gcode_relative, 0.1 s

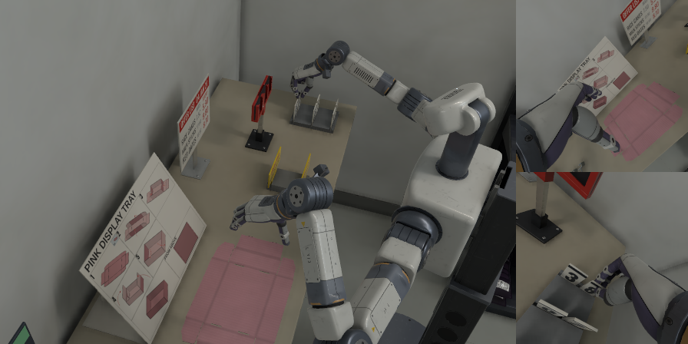R 669 -439 929, 3 1 -100, 96 28 3, 0, tips 15 38 124, 24 53 126, 6 53 125, -10 41 64, -21 40 58. L 368 385 1185, 0 0 -100, -100 0 0, 96, tips 15 12 123, 21 -106 124, 4 -106 125, -13 -107 122, -28 -104 102. Base. Camera -9 1149 2219, 33 -63 -70, -86 -50 4

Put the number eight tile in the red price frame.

T1 G91 G1 X0.1 Y0.0 Z4.7
T1 M100 (index) -0.1 -1.2 0.9
T1 M100 (ring) 0.0 0.0 -1.3
